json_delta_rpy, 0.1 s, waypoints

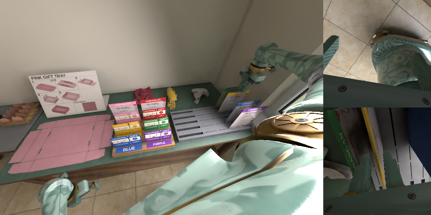R 298 -732 1022, 0 0 -100, -93 37 0, 20. L 346 264 736, 0 0 -100, 0 -100 0, 110. Base. Head -32 48. Camera 113 -42 1435, 57 -35 -74, -53 -85 0

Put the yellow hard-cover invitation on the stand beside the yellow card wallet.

{"right": {"position": {"x": -0.5, "y": 0.3, "z": -18.9}, "rotation": {"roll": 0.0, "pitch": 0.1, "yaw": 0.0}}, "left": {"position": {"x": -0.2, "y": 0.1, "z": 0.3}}, "base": {"forward": -0.3, "left": -0.2, "turn_left": 0.0}, "head": {"pan": 0.8, "tilt": 0.4}}
